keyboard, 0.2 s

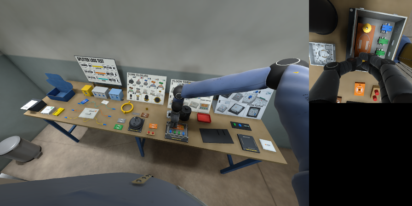R 156 787 471, 0 100 0, -11 0 -99, 0, tips 0 -6 172, 15 5 174, -15 13 177. Base. Camera 850, 0 74 67, 100 0 0

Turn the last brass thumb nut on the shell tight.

> d1 e17 thumb 0 1 -1
